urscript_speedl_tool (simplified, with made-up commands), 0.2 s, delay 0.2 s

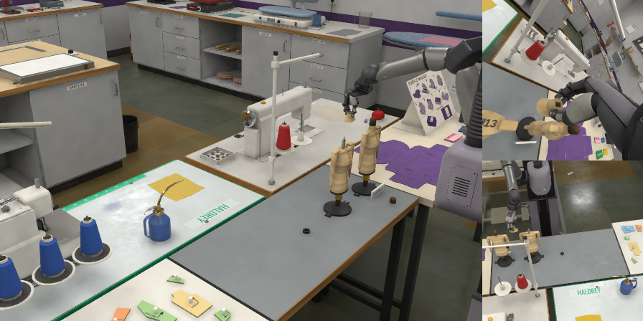R 413 666 1808, 4 100 1, -35 0 94, 18, tips 13 23 104, 20 54 105, 5 54 105, -8 37 46. Base. Camera 1795, 0 43 90, 100 0 0

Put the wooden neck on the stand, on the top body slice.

speedl(in_tool([0.089, -0.105, 0.030, -0.02, 0.06, 0.00]), a=5)
rq_move(245)
set_thumb([0.000, 0.000, 0.000])
set_index([0.000, 0.000, 0.000])
set_middle([0.000, 0.000, 0.000])
set_ring([0.000, 0.000, 0.000])
set_base([0.000, 0.000, 0.00])
